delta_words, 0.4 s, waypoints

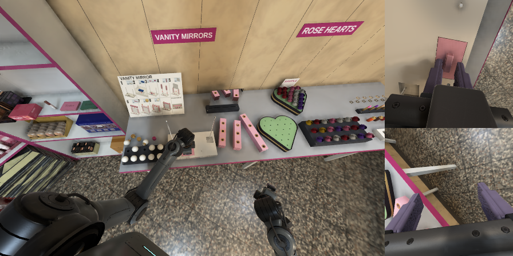R 357 715 20, 45 86 24, -48 46 -75, 94. L -31 777 269, 0 100 0, 9 0 -100, 24. Base. Head 29 61. Camera 836, 0 87 49, 100 0 0

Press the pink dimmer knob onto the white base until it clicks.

R right 0 L left 78 up 22 away 1 tipaway 8 ccw 24 tipright 3 open 32
